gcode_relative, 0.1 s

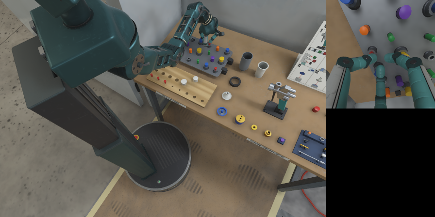R 575 237 70, 1 0 -100, -95 33 0, 18, tips 0 -17 151, 15 9 152, -15 9 151. Base. Camera 44 -425 981, 11 43 -90, 86 -49 -13

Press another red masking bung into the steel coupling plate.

G91 G1 X-23.3 Y-4.4 Z0.1 A0.1 B-0.1 C0.5 S21.8
M100 (middle) -1.3 0.3 1.1
